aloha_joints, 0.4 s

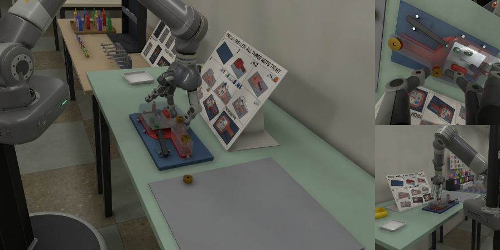R joints -74 47 -77 113 29 78 173, 521 140 946, -1 0 -100, -77 63 0, 35, tips 0 -30 176, 30 123 158, 0 28 178, -30 125 156. Torso joints 719. Base. Camera 608 -770 1450, -6 86 -51, 99 12 9
[-1.295, 0.815, -1.348, 1.969, 0.510, 1.356, 3.012, 0.23, 0.000, -0.030, 0.176, 0.030, 0.123, 0.158, 0.000, 0.028, 0.178, -0.030, 0.125, 0.156, 0.719, 0.000, 0.000, 0.000]

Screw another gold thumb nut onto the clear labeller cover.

[-1.306, 0.828, -1.385, 1.963, 0.510, 1.398, 2.929, 0.23, 0.000, -0.030, 0.176, 0.030, 0.126, 0.157, 0.000, 0.028, 0.178, -0.030, 0.125, 0.156, 0.719, 0.000, 0.000, 0.000]
